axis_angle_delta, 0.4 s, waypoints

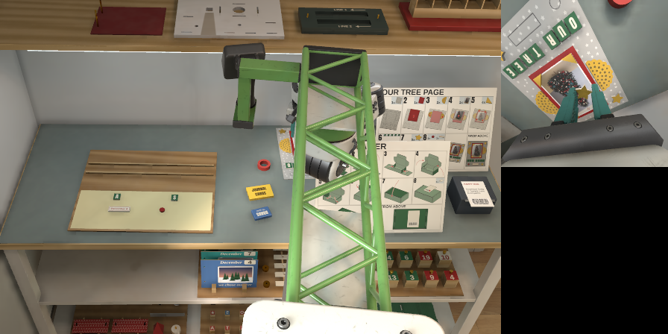R 911 36 862, 0 0 -100, 21 98 0, 28. Base. Camera -700 105 2225, 72 5 -69, 9 -99 3

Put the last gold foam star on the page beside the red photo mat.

position: 0.0 -0.1 0.0; rotation: 0.97 0.24 -0.08 0.1; gripper: 2.2
base: 1.0 -5.4 0.1
